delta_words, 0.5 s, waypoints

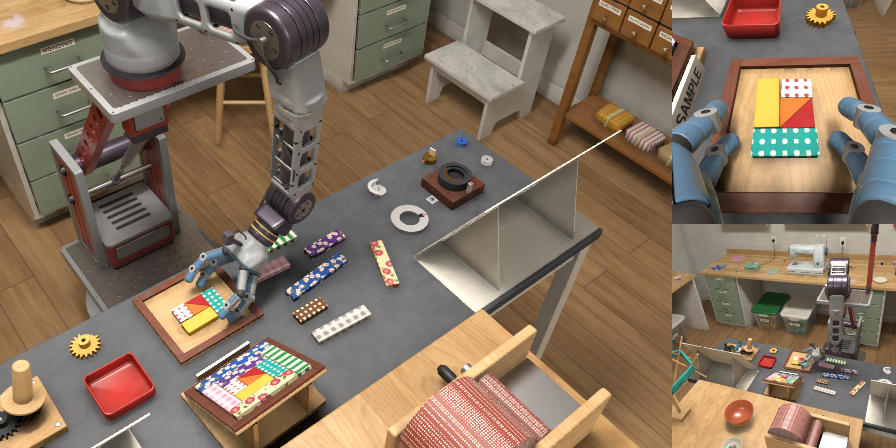R -196 1159 917, -60 61 -52, -65 1 76, 100, tips 18 -59 147, 18 58 147, -18 54 148, -18 -54 148. Base. Camera 1200, 3 72 70, 100 -5 0

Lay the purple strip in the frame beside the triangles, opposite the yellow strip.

R right 29 up 30 away 21 ccw 13 open 25t500487500i500515500m500518499r500482499 B500500500
